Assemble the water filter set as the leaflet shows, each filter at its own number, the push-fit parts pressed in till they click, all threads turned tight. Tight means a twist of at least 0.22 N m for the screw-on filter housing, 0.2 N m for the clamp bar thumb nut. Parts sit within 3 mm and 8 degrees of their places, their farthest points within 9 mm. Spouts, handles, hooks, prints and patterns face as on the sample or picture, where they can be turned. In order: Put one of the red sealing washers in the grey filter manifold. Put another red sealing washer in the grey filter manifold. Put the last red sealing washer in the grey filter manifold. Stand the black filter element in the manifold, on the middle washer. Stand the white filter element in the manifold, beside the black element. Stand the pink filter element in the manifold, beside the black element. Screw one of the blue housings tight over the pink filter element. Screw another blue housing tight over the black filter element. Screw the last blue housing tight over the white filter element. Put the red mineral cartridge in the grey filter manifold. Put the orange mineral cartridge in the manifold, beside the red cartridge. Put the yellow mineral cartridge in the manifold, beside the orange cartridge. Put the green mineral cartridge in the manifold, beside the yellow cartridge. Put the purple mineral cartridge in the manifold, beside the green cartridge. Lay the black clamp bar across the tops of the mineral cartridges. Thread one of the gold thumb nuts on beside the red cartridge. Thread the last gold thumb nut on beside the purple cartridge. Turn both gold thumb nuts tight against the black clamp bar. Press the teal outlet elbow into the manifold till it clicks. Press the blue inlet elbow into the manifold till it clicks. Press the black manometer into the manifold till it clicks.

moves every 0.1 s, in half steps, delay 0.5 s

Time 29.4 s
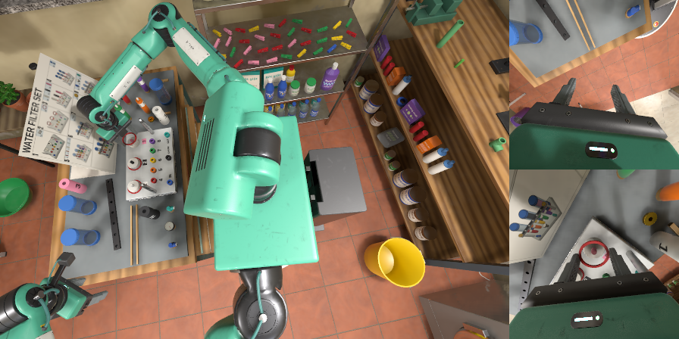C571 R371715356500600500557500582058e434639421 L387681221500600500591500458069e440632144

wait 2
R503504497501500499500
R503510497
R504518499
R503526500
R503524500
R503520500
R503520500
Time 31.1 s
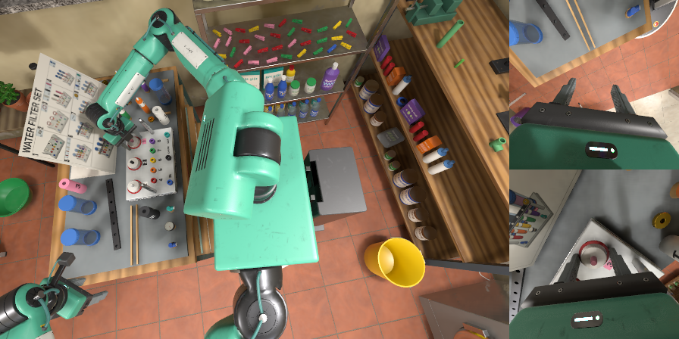C571 R372724356501600501557499582058e433643420 L387681221500600500591500458069e440632144

R503498497
R505482493
R507460486501498499500
R512436471500494500500e491472492 Le497502503
R521422455500490500500
R528422435500488500500
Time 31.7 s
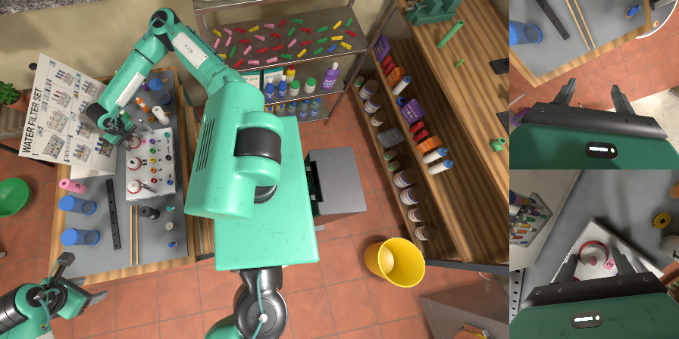C571 R372724357501600500557499582069e433643420 L387681221500600500591500458069e440632144

R533432423500486500487
R535440413500484500500
R537446409500482500500
R538452407500482500500e455472449
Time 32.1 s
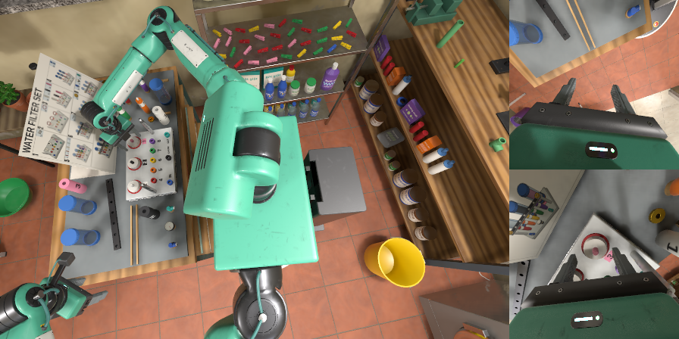C571 R373717353501600501555499583069e432640420 L387681221500600500591500458069e440632144

R541456405499482499500e454472445
R541462405497482500500e454478439
R541468402497480500500e453484435
R541474402500480500500e451482423
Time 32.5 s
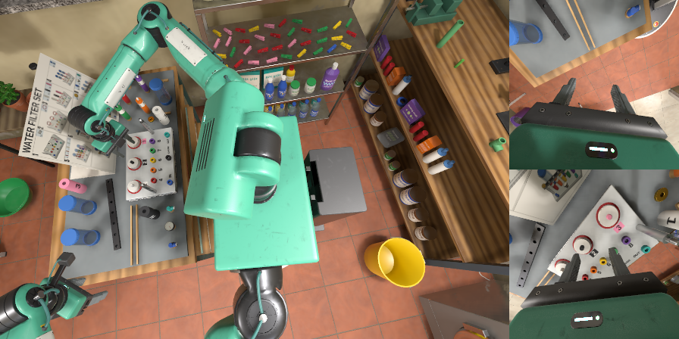C571 R380701335501600501545499589056e425633412 L387681221500600500591500458069e440632144

R543480401500480500500
R543492401497480500500
R541506405497482500500
R536526417497484500500
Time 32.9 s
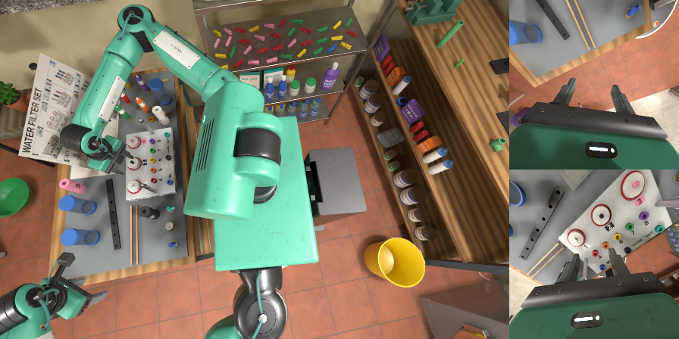C571 R388692315500600501532499595056e415627399 L387681221500600500591500458069e440632144

R529542437499488499500e473518436
R521554460500492500500
R511556479499496501500
R506546492
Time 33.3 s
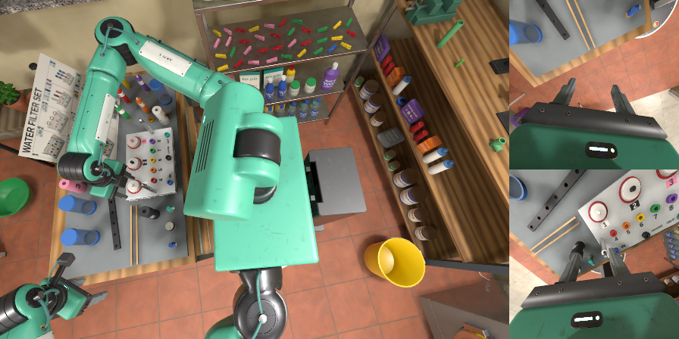C571 R397689293500600501517499599056e405625381 L387681221500600500591500458069e440632144

R503528500
R503512503
R503502503500498500500
hold
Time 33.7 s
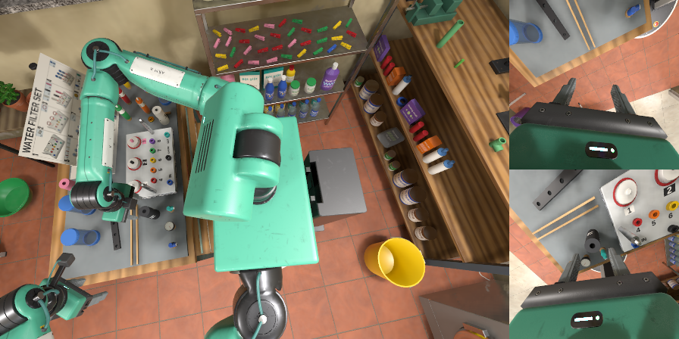C571 R402697281501600501509499600056e401628372 L387681221500600500591500458069e440632144

R501498501500500500500
hold
hold
hold
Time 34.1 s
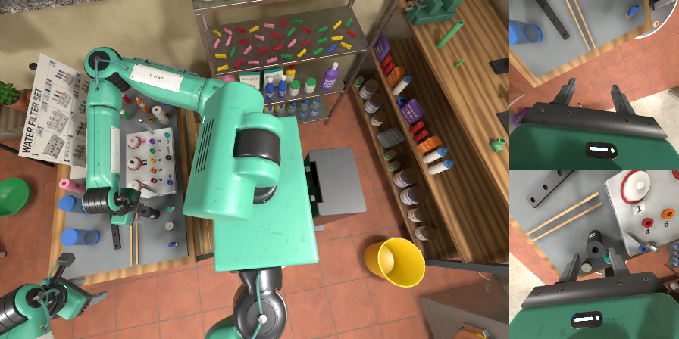C571 R402705280500600500509500600056e400633370 L387681221500600500591500458069e440632144

R501498504
hold
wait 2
R500526506
R498552507
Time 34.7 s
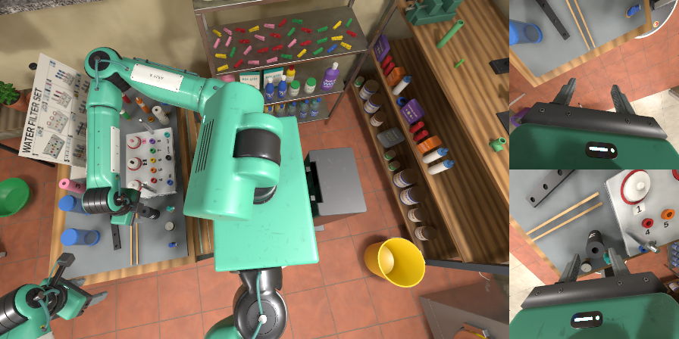C571 R402705280501600500508500600056e400633370 L387681221500600500591500458069e440632144

R500562506
R501556504
R503544503
R504530502
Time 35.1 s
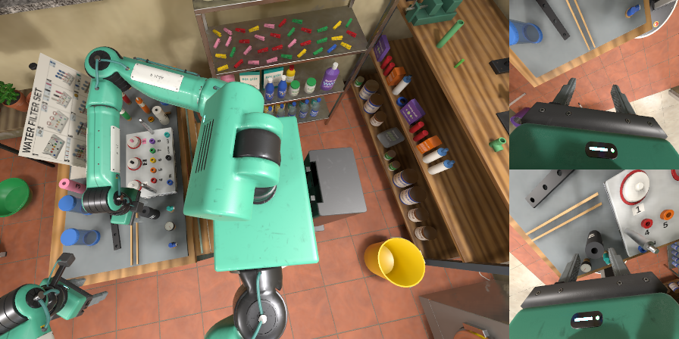C571 R402705280500600500508500600056e400633370 L387681221500600500591500458069e440632144

R503512500
hold
R501498501
R501498501500500500479
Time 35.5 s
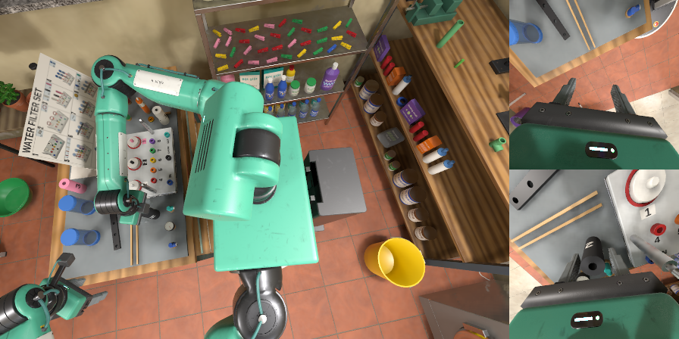C571 R401718281501600500508500600056e400640370 L387681221500600500591500458069e440632144

hold
hold
hold
R500488503
R495472507500504500500
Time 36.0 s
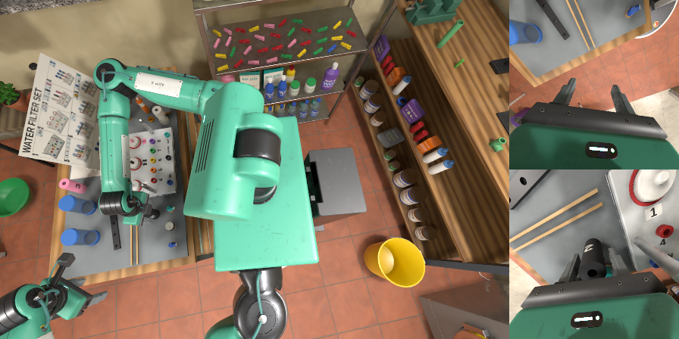C571 R401721281501600500508500600056e400642370 L387681221500600500591500458069e440632144

R486452515500510500500
R474436525500518500500e510460529
R462434539500526500500
R455444548500532500500
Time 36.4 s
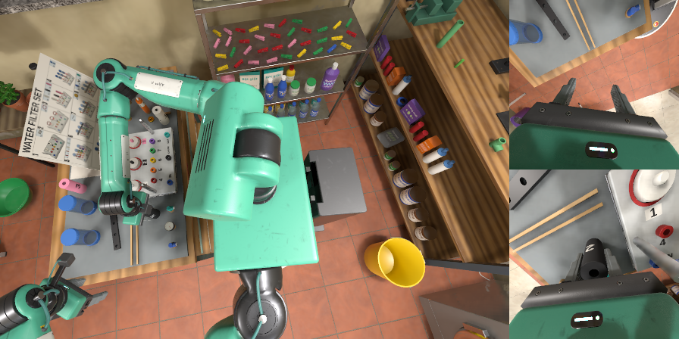C571 R401721281501600500508500600040e400642370 L387681221500600500591500458069e440632144

R453458555500536500500
R454466560500536500500
R459474560500536500500
R464478562501538501500
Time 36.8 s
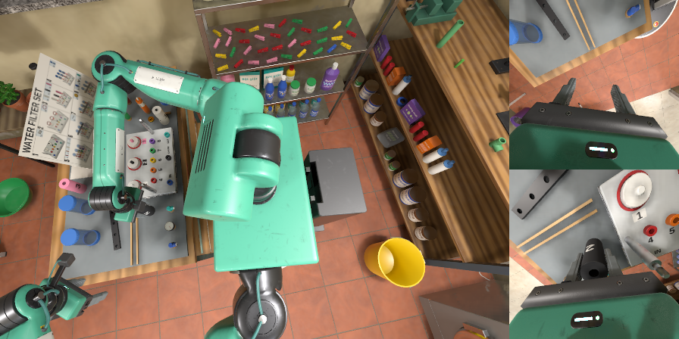C571 R397710285501600500518500598040e402635376 L387681221500600500591500458069e440631144

R469482565501536501500
R473486566500536500500e528490547
R477490568500536500500
R480494571501538501500
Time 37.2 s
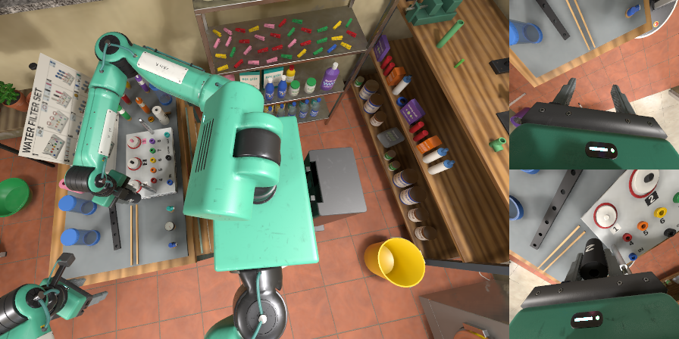C571 R388702295501600500540500592040e406632384 L387681221500600500591500458069e440632144

R484500573501536501500
R489506572500534500500
R493514565500532500500
R497522551500524500500
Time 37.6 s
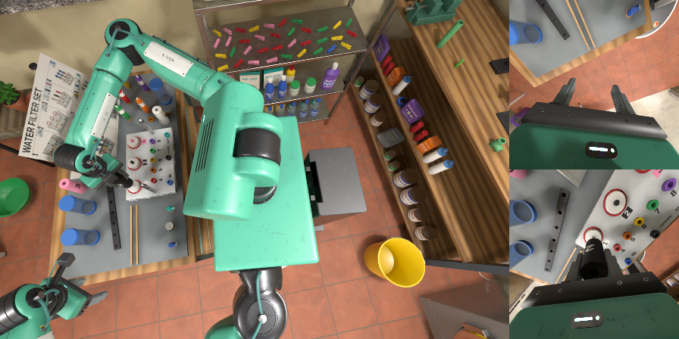C571 R381698309501600499564500577040e412630395 L387681221500600500591500458069e440632144

R499522533500516500500
R500518516
R501512504501502501500
hold
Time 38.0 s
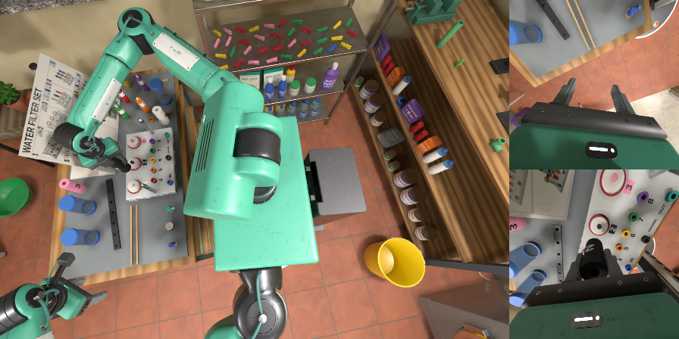C571 R376699326500600499584500554040e421632408 L387681221500600500591500458069e440632144

R503500500500500500500
R503498500
hold
hold
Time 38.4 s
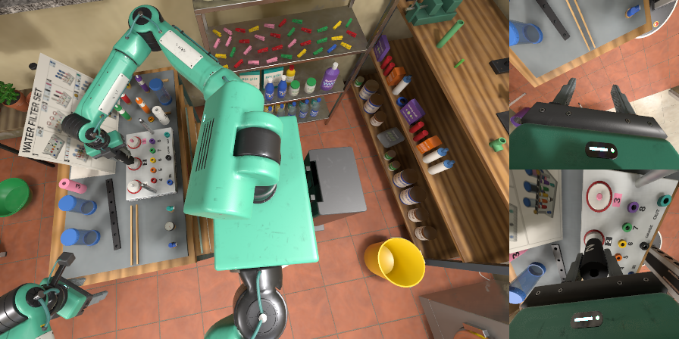C571 R376703332500600499589500545040e423634411 L387681221500600500591500458069e440632144

hold
R503496497
hold
R503498497
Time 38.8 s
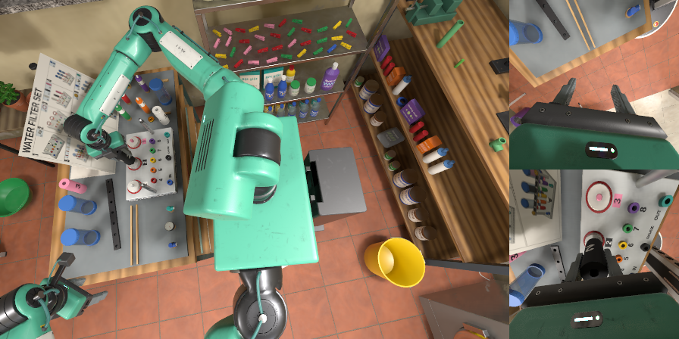C571 R376704332500600499589500545040e423634411 L387681221500600500591500458069e440632144

hold
hold
hold
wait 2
R500502500
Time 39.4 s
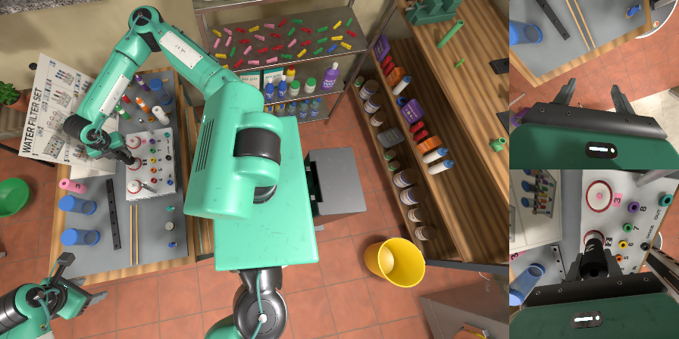C571 R376704332500600499589500545040e423634410 L387681221500600500591500458069e440632144

R500508500
R500512500499500499500
R501516501
R503520500e495502494
R504520499
R503510500
hold
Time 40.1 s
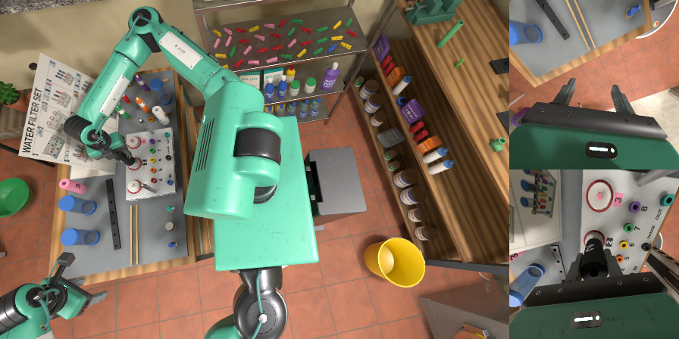C571 R376705332500600499589500545040e423635410 L387681221500600500591500458069e440632144

R503500500
hold
R503502500500500500510
hold
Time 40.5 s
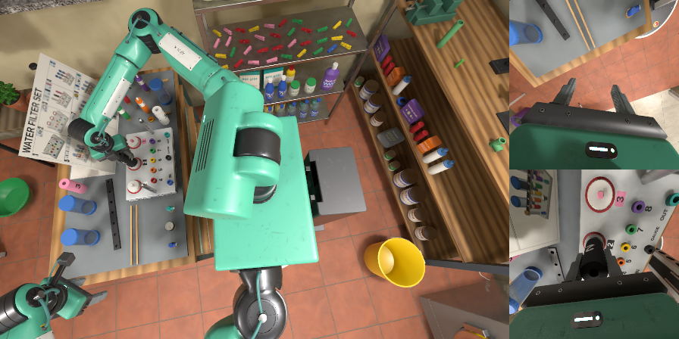C571 R376709332501600499589500545040e422635410 L387681221500600500591500458069e440632144

R503500500
hold
R503494500
R503476500
R501454499
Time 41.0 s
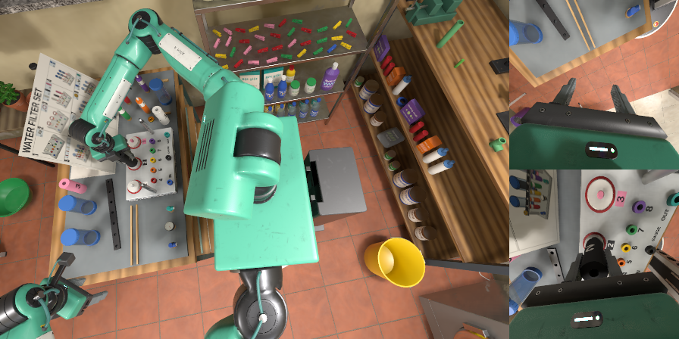C571 R376710332501600499589500545050e422636410 L387681221500600500591500458069e440632144

R501432501
R504420504500498500500
R509424519500492500500
R518434538500486500500
